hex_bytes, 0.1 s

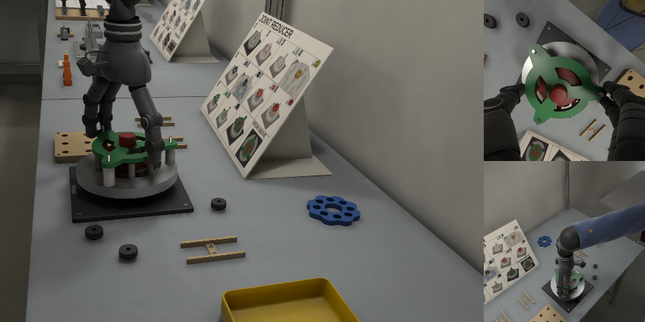R -179 352 840, 0 100 0, -74 0 67, 139, tips 0 -81 177, 15 81 178, -15 79 179. Base. Camera 450, 3 41 91, 100 -8 0

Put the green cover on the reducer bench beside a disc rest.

80080080080080080036E80085D80B8007B98088007B2804800800800
